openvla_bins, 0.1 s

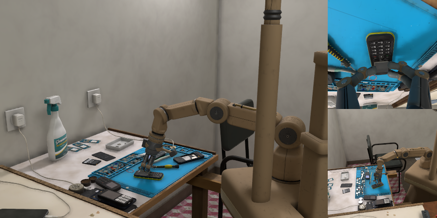R -63 231 1403, -27 93 24, -24 18 -95, 19, tips 0 -17 108, 10 16 109, -10 16 108. Camera 614, -1 -97 -26

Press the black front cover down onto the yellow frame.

128 128 128 128 128 128 47 128 128 128 128 128 128 128 128 128
